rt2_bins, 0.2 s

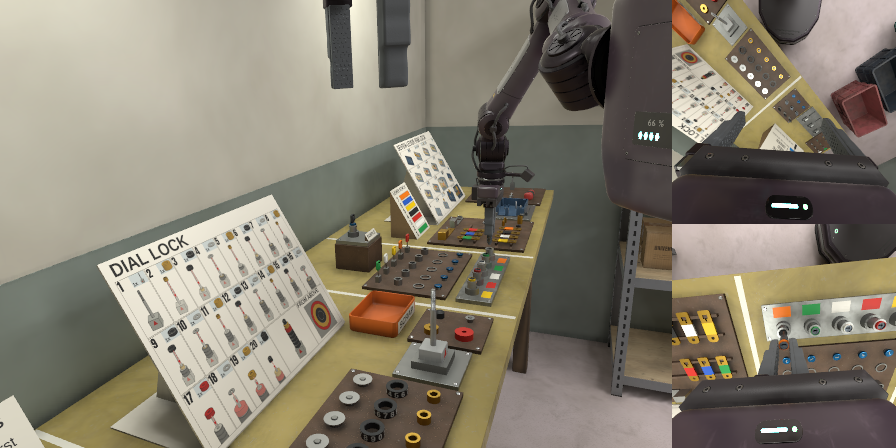R -60 -641 85, 0 0 -100, 69 72 0, 14. L 512 -6 476, 0 0 -100, 0 100 0, 110. Base. Camera 674 413 471, -28 -92 -27, -95 31 -6

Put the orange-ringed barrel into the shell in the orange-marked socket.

0 127 128 127 128 128 128 254 128 128 128 128 128 128 0 128 128 128
